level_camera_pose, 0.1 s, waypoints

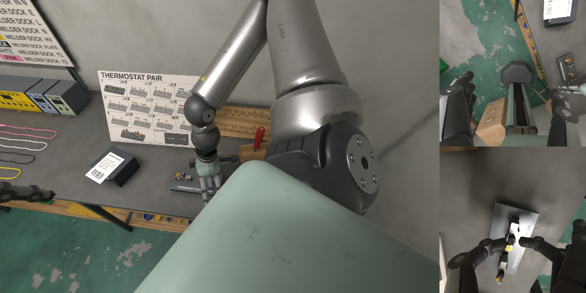R -39 579 303, -1 100 1, 20 1 -98, 18, tips 0 -18 128, 23 99 132, 0 17 131, -23 97 134. L -334 277 55, 0 100 0, 62 0 79, 126, tips 0 76 145, 23 -74 147, 0 -74 147, -23 -74 147. Base. Head -52 52. Camera 637, 0 79 61, 100 0 0
R490645326499600501520501402018t500500500i500500500m500500500r500500500 L416569264500600500562500579126t500500500i500500500m500500500r500500500 B500500500 E500500

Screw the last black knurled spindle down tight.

R490645326499600500587501451019i500504497r500505496 E503500
